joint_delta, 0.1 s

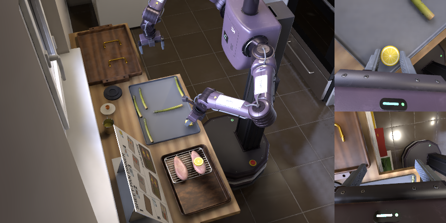R joints 121 37 -133 102 -74 20 -122, 469 -265 152, -10 -15 -98, -99 5 9, 110. L joints 83 70 -112 127 -46 -21 -90, 387 189 34, 25 -25 -94, -72 -70 0, 42. Torso joints 777. Base. Camera 803 1324 1592, -16 -61 -78, -96 26 -1

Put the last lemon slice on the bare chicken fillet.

L542541531514440550507496 B500500500
